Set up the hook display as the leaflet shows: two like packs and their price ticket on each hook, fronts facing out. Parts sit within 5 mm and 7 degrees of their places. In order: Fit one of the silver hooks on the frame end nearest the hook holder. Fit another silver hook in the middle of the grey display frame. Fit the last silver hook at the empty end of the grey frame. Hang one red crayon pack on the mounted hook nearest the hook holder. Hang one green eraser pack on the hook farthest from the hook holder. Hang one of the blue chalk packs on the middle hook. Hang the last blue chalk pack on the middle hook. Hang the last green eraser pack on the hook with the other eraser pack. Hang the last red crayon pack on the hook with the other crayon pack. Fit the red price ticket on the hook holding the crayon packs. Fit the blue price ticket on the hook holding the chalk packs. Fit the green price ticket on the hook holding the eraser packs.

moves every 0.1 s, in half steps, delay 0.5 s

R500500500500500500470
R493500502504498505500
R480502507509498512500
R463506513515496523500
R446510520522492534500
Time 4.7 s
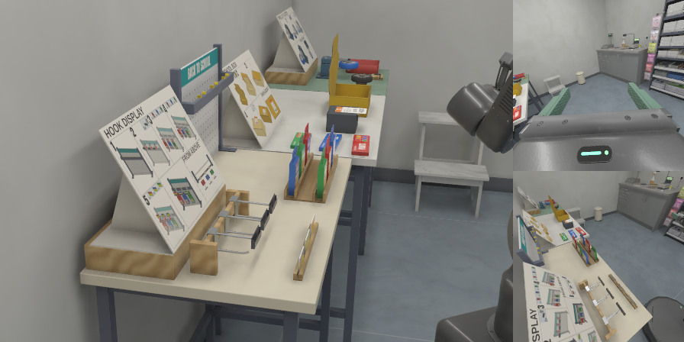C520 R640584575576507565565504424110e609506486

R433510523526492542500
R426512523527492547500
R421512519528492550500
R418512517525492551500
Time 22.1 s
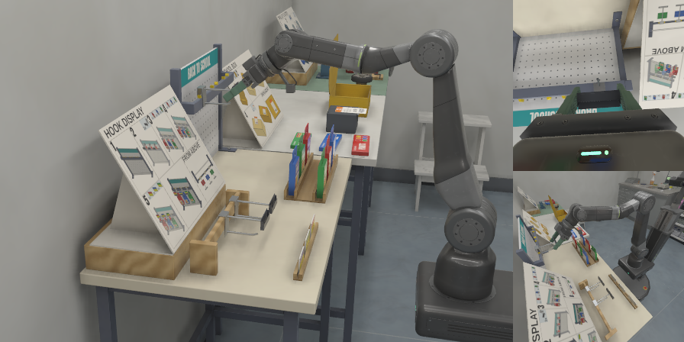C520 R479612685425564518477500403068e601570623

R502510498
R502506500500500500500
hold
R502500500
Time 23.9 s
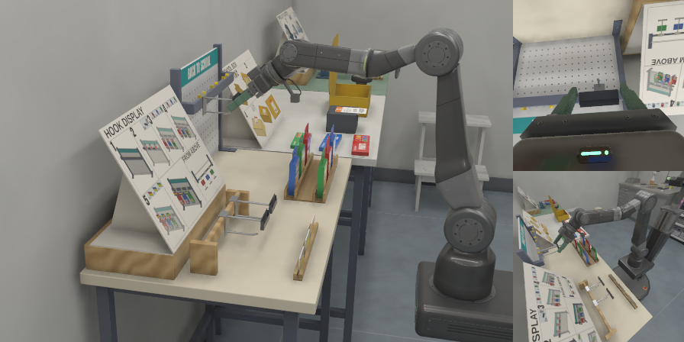C520 R484617683424563518477500403080e605568622

R511548410
R511548410
R513548410
R513546410
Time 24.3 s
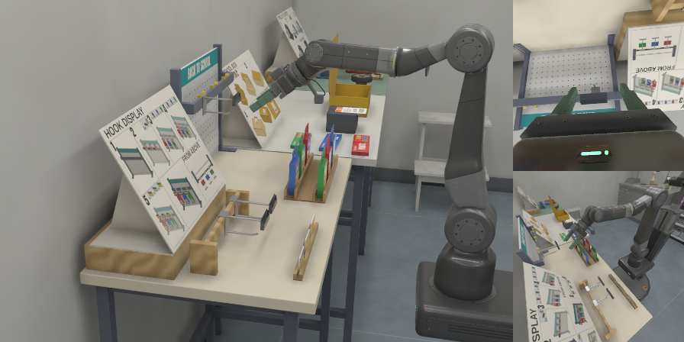C520 R498617674424563518477500403080e620565615

R511548408
R511548408
R511548410
R513548410
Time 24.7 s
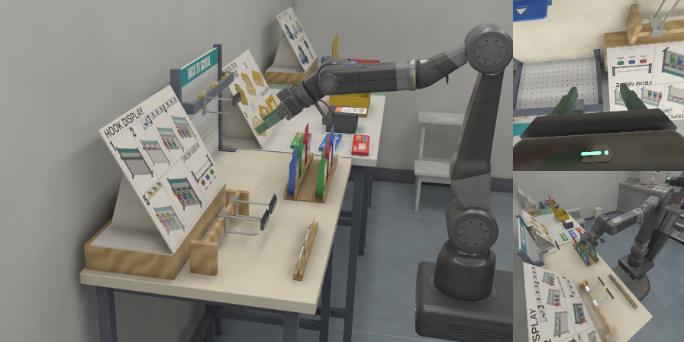C520 R501627655425563518477500403080e628565611

R513550410
R511548410
R509548410
R511550412
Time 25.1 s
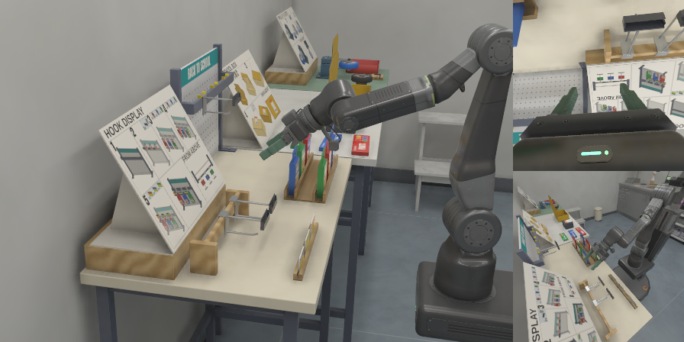C520 R503637635425563518477501403080e631564610

R511548414
R509544418
R507536436
R505524458
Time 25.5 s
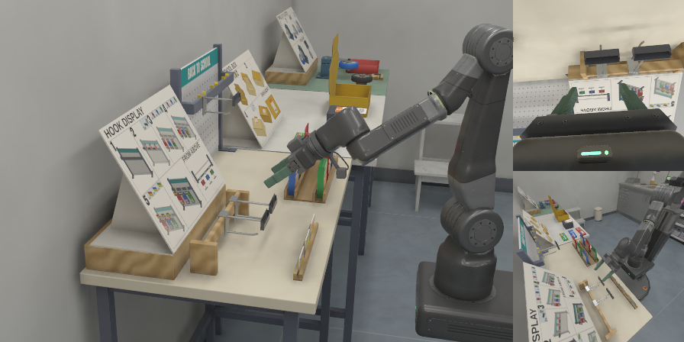C520 R506648615425563518477501403080e628565610

R502512480
R500502494
hold
hold
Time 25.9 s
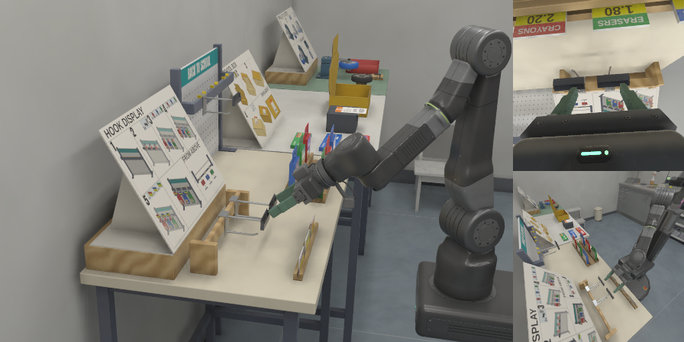C520 R508658596425563518477500403080e620565606

hold
hold
R500500504
hold
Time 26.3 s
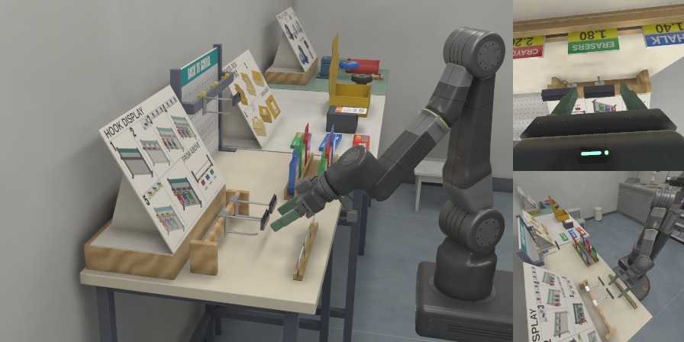C520 R509662590425563518477500403080e617566604

R500500504
hold
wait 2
R488506502
R472512506
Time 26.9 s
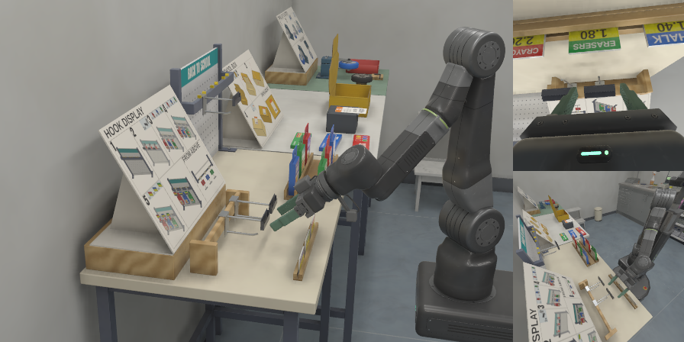C520 R508662590425563518477500403080e617566604

R462516507500502498500
R460518509
R464516508
R474512506500500500460
R486504504500500500460
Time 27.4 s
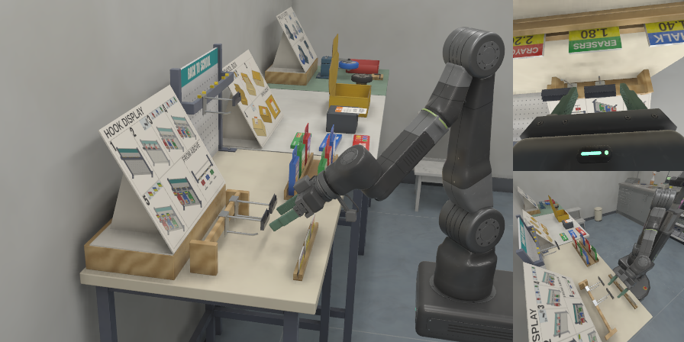C520 R507662591425563518477500403080e615566604

R494500502500500500460
hold
R502500500500500502460
R502500500500500502490
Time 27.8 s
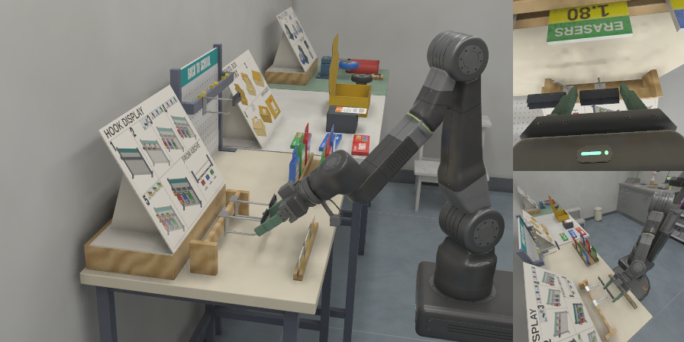C520 R499666592426564519476500403080e606568602

R502498502500498500490
R502498502500498500490
hold
hold
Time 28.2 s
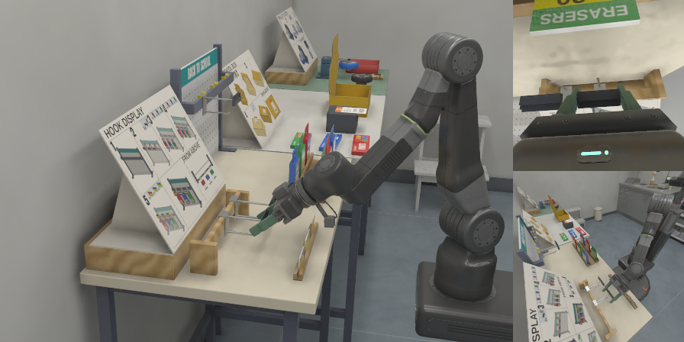C520 R497667593426564519476500403068e604568602

R500476500
R502450502
R504422510
R506414520
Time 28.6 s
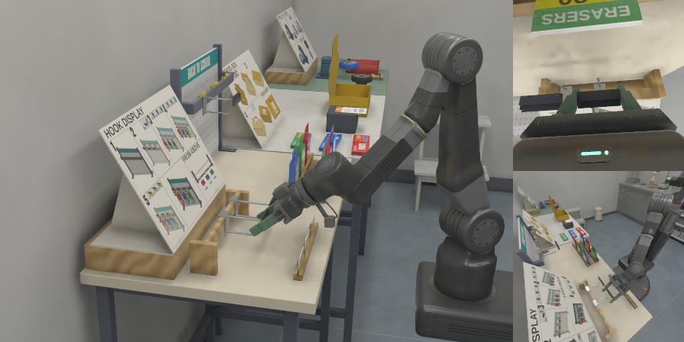C520 R497667593425564518476500403068e604568602

R509420544
R513434568500502500500
R517450586
R519460592500500500500
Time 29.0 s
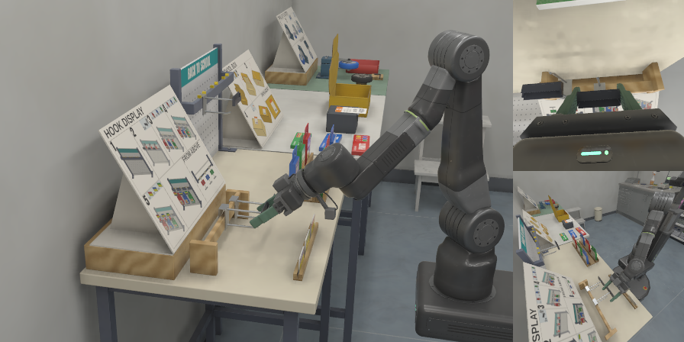C520 R497662593425564518477500403068e608567602

R519464596
R519464598
R519464598502502498500
R519464598
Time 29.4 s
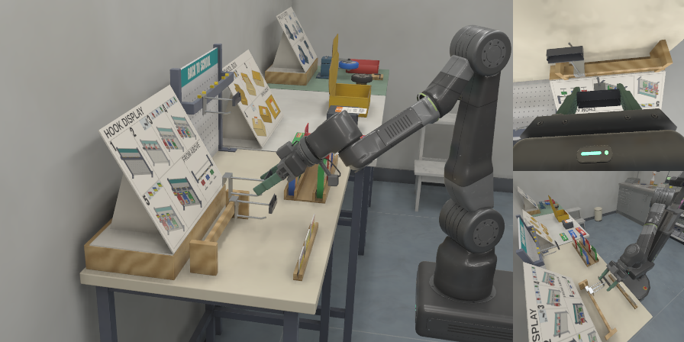C520 R499644604425564518476500403068e621565607

R517464596
R519464598
R519464598500500498500
R519464598
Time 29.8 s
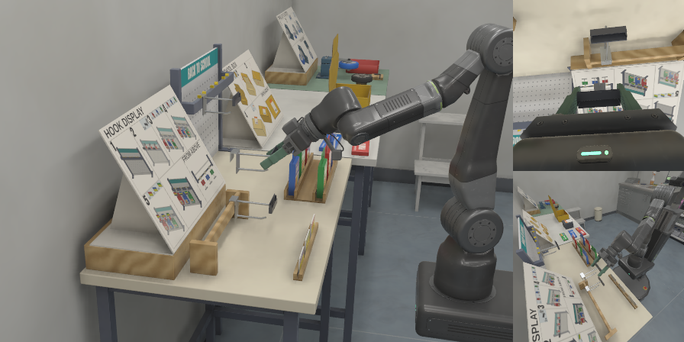C520 R504636625425564517477499403068e631564610

R519464598
R519466598
R519466596502502498500
R519464596
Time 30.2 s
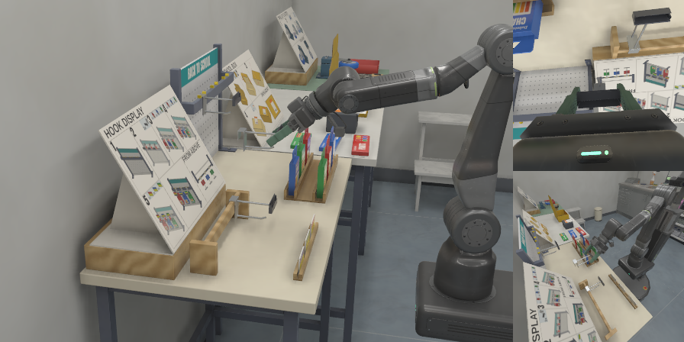C520 R508629646426565517477500403068e636565610

R517464596
R515466596
R503468596
R487470596500500498500
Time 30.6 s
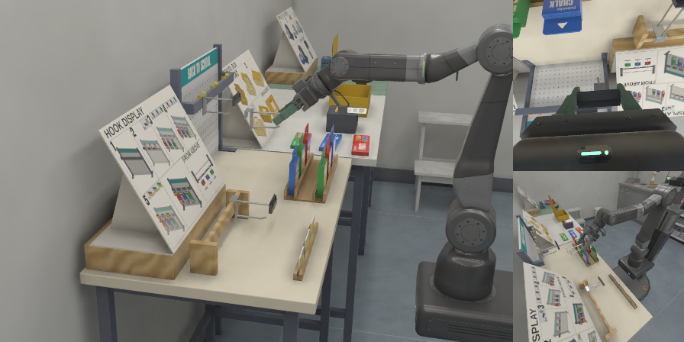C520 R512621667426566517477500403068e633564609

R461478587
R439484575
R421490559
R417494545
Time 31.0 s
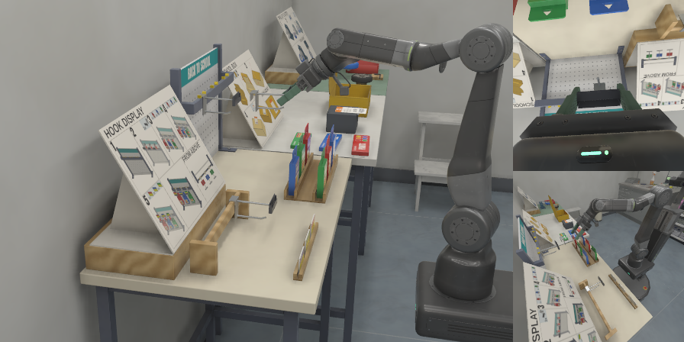C520 R516614688427566518477500403068e627565613

R432498531
R454498519
R478496508
hold
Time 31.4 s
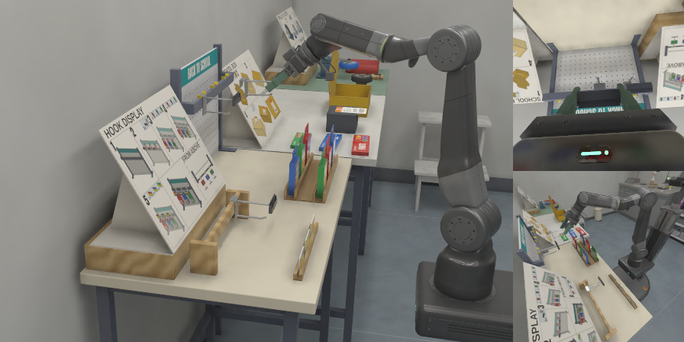C520 R506609707428567517477500403068e612567625

hold
hold
hold
R502498498
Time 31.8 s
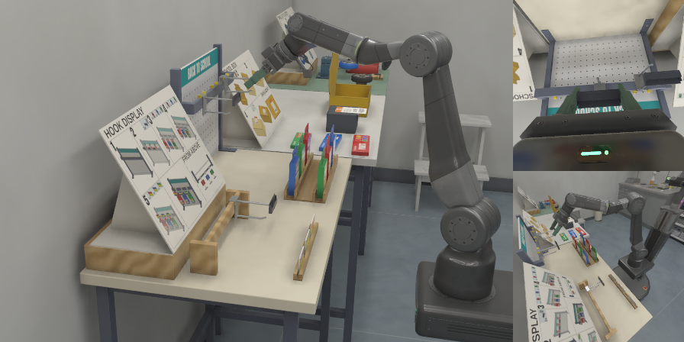C520 R493609714428567517477500403068e599572635

R504498496
hold
R504496496
R502496496
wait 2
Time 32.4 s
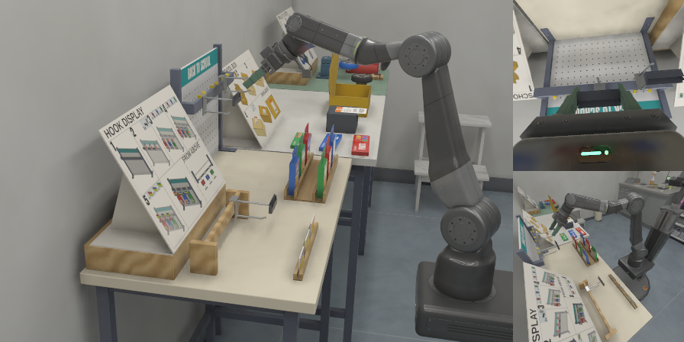C520 R492609714428567518477500403068e598573635

R492500500500500504500
R482502502
R476504504
R476504504500502502500
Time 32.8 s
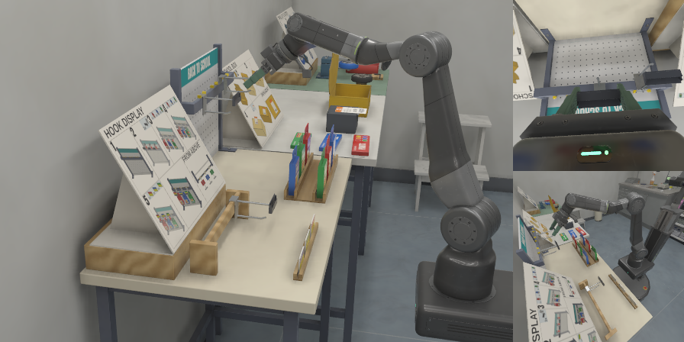C520 R493609714428567518477500403068e599572635

R480504504
R486502502
R494508500
R496514498
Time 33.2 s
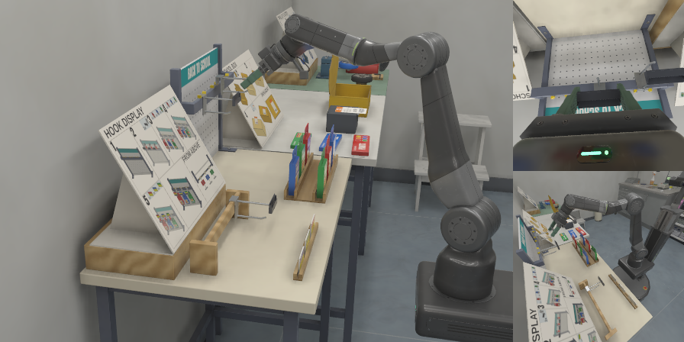C520 R490610714427566517477500403068e598573636

R496520498
R496522498
R498522498
R498520498
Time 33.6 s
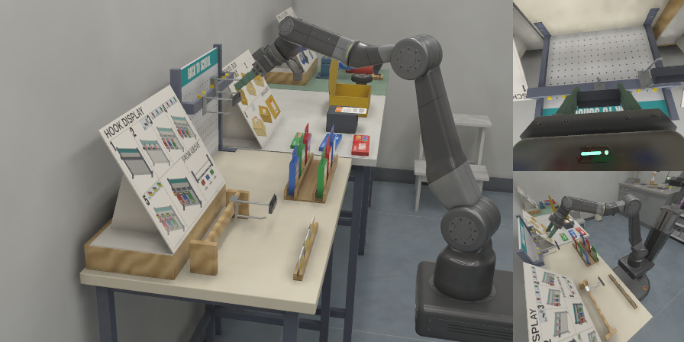C520 R486611715426565518476500403068e594575637

R500514498
R500510498
hold
R500502498
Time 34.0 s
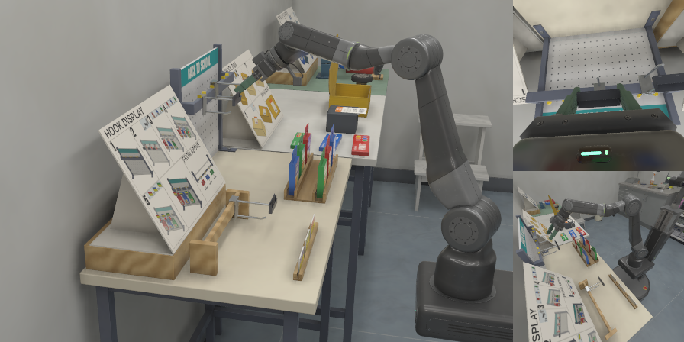C520 R486615715426565518476500403068e594575637

hold
hold
R500500498500500500512
hold
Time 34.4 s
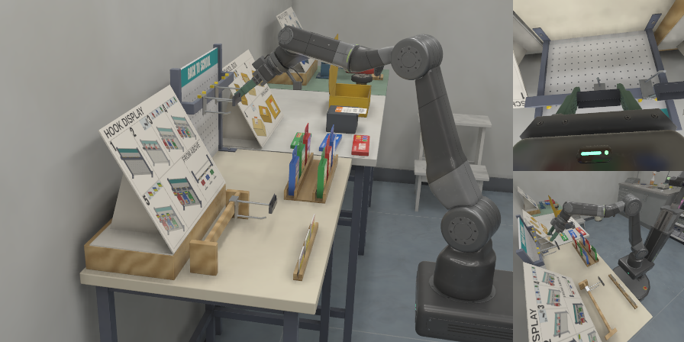C520 R486618715426565518476500403068e594575637

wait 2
R506498496
R524492492
R548486487
R570480479
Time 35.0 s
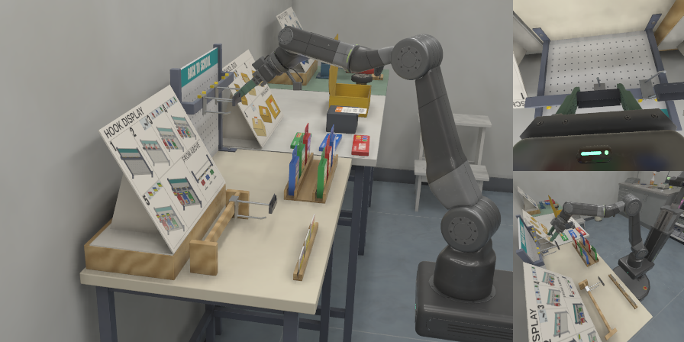C520 R486618715426565518476500403068e594575637

R582482469
R573492451
R553504433
R531518414
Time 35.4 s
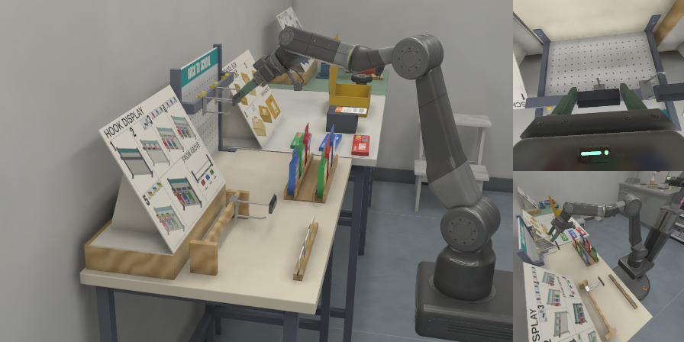C520 R487618715426565518476500403080e596574636

R519526404
R515530400
R513530400
R513530400
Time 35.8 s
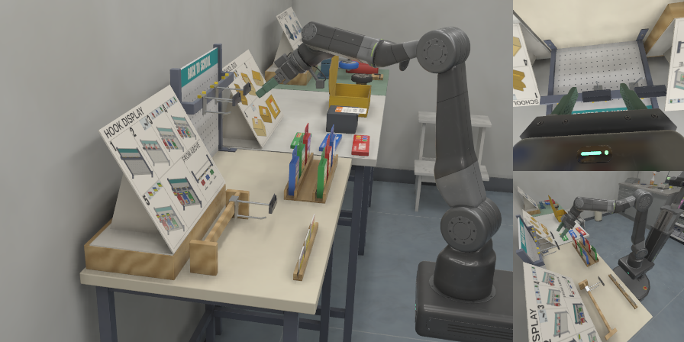C520 R502615709426565518476500403080e609568628

R513530400500498500500
R515530400
R515530400
R513530400
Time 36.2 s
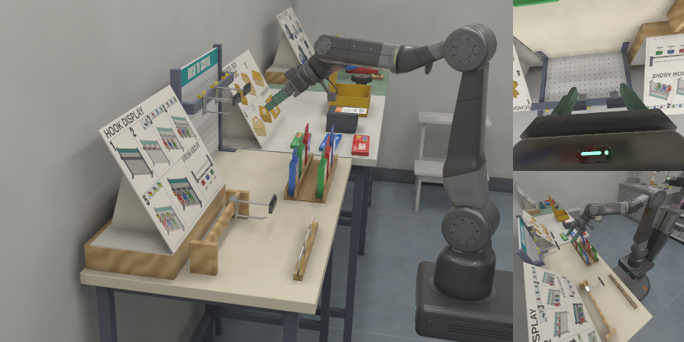C520 R508620688426565518476500403080e621565616

R513532400
R513532400
R513530402
R511532402
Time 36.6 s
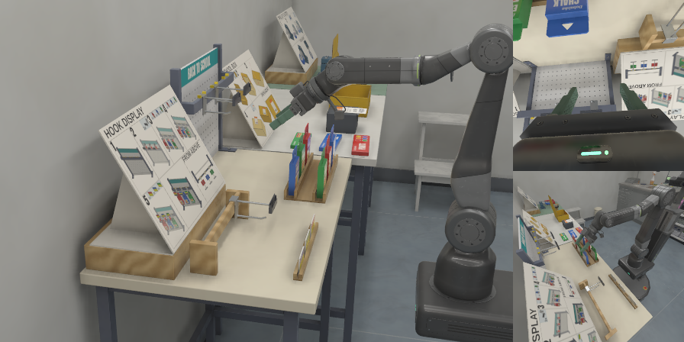C520 R511627666426565518476500403080e631564610

R511534402
R509544408
R505556418500500502500
R499570440
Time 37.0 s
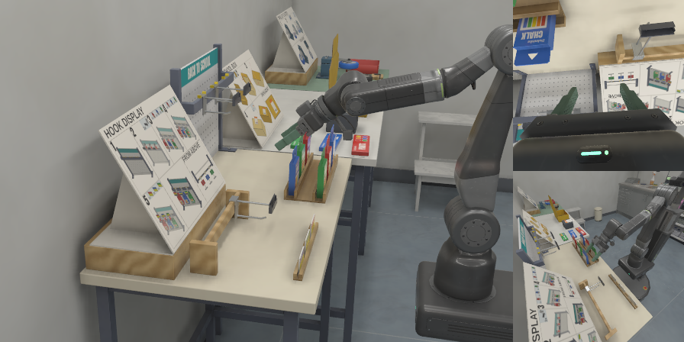C520 R513634644426565518476500403080e640565609

R493580460
R490574480
R492558494
R496532502
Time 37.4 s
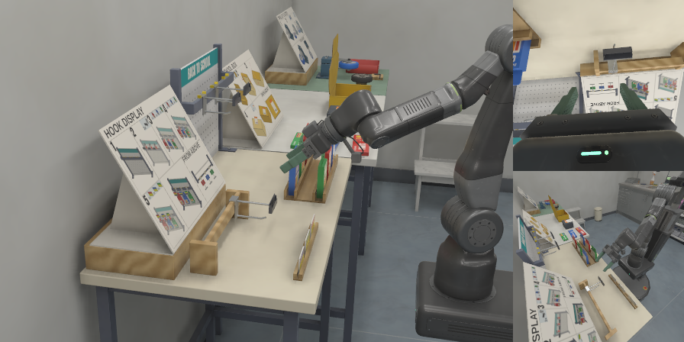C520 R516641623426565518476500403080e641565611

R498512504
hold
hold
hold
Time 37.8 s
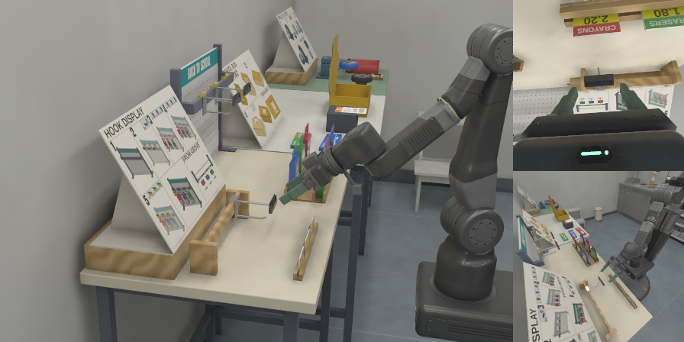C520 R515657613426564519476501403080e630564610

hold
hold
R498500504
hold
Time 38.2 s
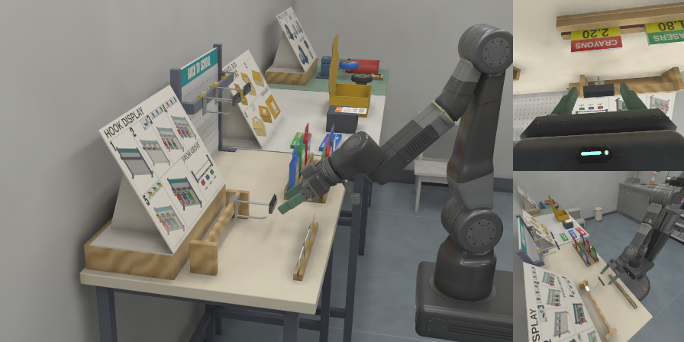C520 R514661613426564518476500403080e626565610

R500500502
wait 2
R488506504
R474512506
R462518507
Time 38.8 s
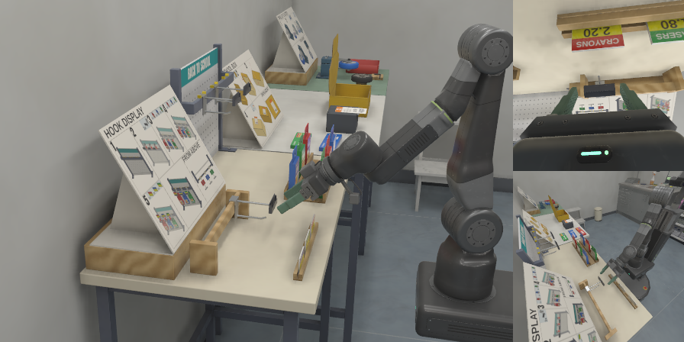C520 R514661613426564518476500403080e625565610

R460520507498498500500
R466518510
R474512508500500500460
R486506504500500500460
R494502500500500500460
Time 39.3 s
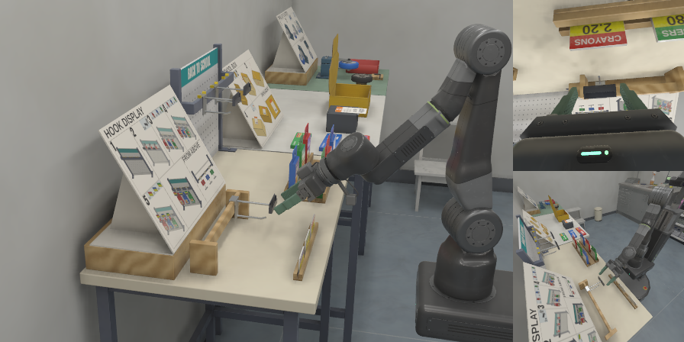C520 R511663614426564518476500403080e622565610

hold
R500500500500500500460
R500500500500500500490
R500500500500500500490
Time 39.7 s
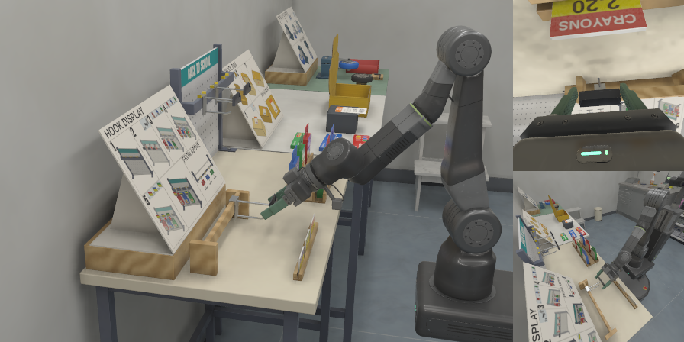C520 R504666616426564518477500403080e612566611

R500500500500500500490
hold
hold
hold
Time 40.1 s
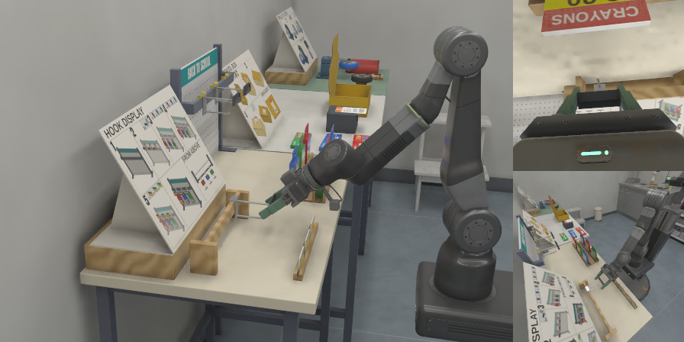C520 R503667616426564518477500403068e611566611

R500474500
R500450502
R502436508
R502434514
R504432520
R509438542
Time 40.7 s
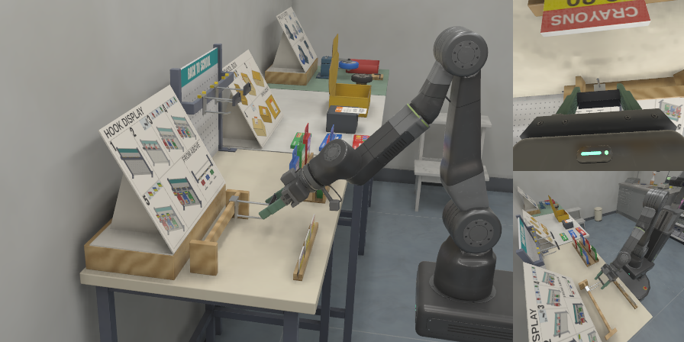C520 R503667616426564518476500403068e611566611

R515444570
R519452590
R519460600500500498500
R519464604
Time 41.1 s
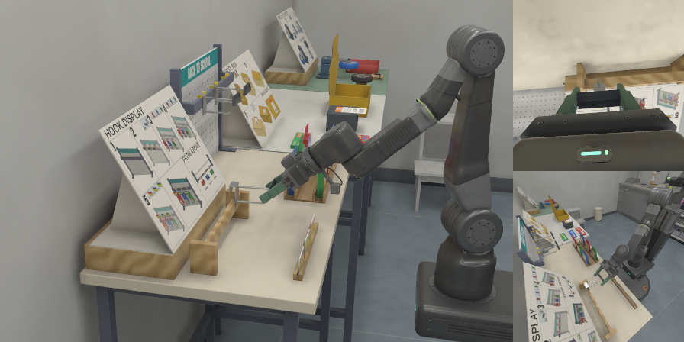C520 R503657617426565517477499403068e620565609

R519464602
R521464604
R521464604
R521466604502502498500
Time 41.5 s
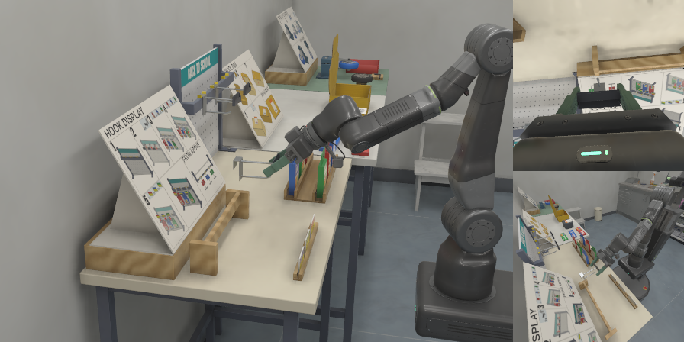C520 R506643631425565517477499403068e630564610

R521466604
R521466602
R519466602
R519466602
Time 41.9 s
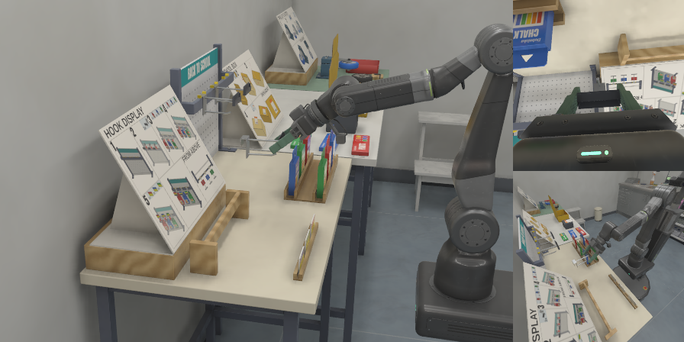C520 R509637650426565516478499403068e633564610

R519466602500500498500
R521464600
R521466600
R521466600500502500500
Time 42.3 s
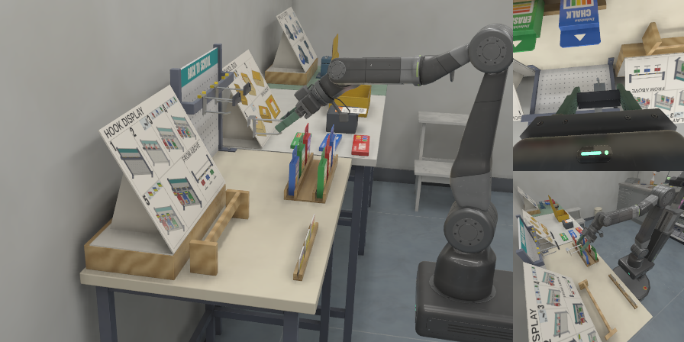C520 R515628675427566517477500403068e629564611

R519466600
R509466600
R493468598
R467474592500500500500
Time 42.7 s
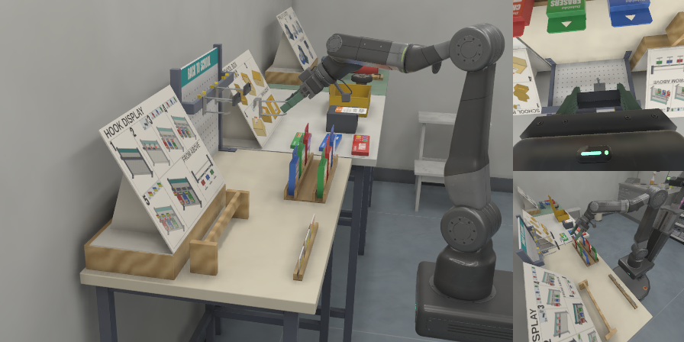C520 R519621697427567516478499403068e622565618

R443482581
R423490565
R413494549
R426496533
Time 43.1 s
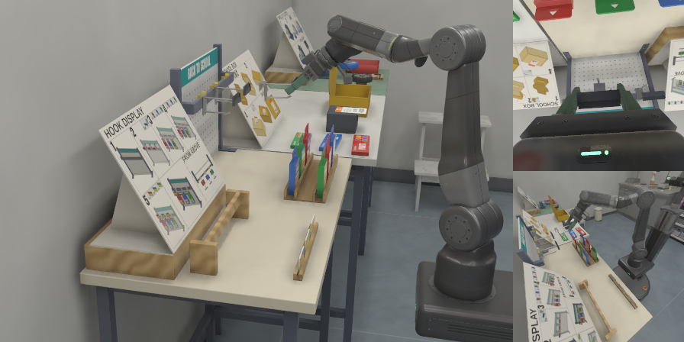C520 R523615717427567517477499403068e614568630

R448496521
R476494510
R492496502
hold
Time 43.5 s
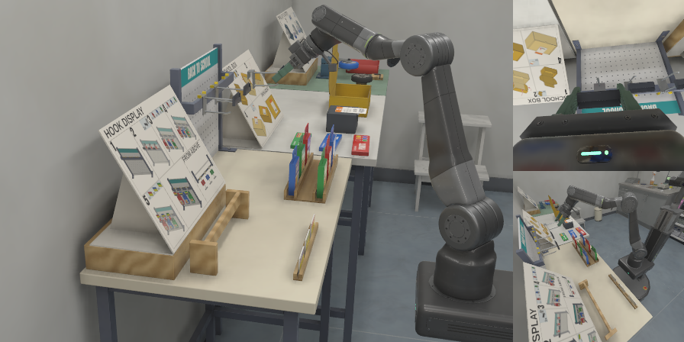C520 R514610737428568516477499403068e601576648

hold
R502498496
hold
R498498496502500502500
